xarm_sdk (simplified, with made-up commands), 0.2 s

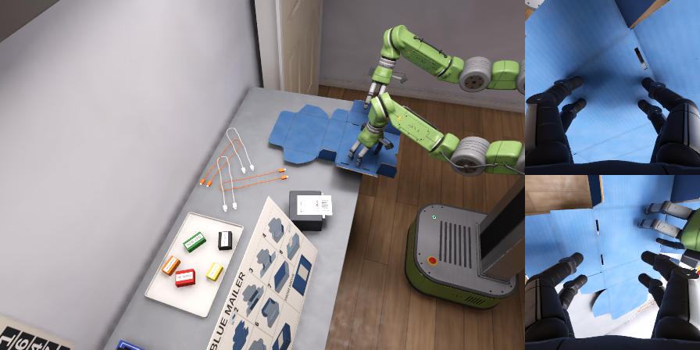R 579 -133 116, 14 44 -89, 0 90 44, 80, tips 19 -48 146, 18 48 146, -18 48 147, -18 -48 146. L 566 54 19, 10 0 -99, 57 82 6, 81, tips 19 48 147, 18 -49 147, -18 -48 146, -18 48 146. Base. Camera 579 966 1036, 27 -55 -79, -94 -32 -9
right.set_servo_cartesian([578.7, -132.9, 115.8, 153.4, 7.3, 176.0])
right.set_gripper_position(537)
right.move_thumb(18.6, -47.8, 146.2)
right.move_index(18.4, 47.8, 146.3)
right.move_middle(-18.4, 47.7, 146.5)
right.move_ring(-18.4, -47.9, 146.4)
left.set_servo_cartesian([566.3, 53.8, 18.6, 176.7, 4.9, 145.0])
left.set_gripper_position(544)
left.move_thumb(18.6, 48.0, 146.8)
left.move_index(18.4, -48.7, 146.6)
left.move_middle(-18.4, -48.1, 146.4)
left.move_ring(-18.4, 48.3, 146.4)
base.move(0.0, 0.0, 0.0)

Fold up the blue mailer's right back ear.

right.set_servo_cartesian([630.3, -150.5, 112.1, 153.3, 10.1, 174.5])
right.set_gripper_position(536)
right.move_index(18.4, 47.9, 146.2)
right.move_middle(-18.4, 47.9, 146.9)
right.move_ring(-18.4, -47.7, 146.5)
left.set_servo_cartesian([564.7, 54.3, 12.1, 174.0, 8.6, 144.7])
left.set_gripper_position(443)
left.move_thumb(18.6, 48.1, 146.8)
left.move_index(18.4, -41.7, 146.6)
left.move_middle(-18.4, -48.3, 146.4)
left.move_ring(-18.4, 45.4, 147.5)
base.move(0.1, 0.0, 0.0)
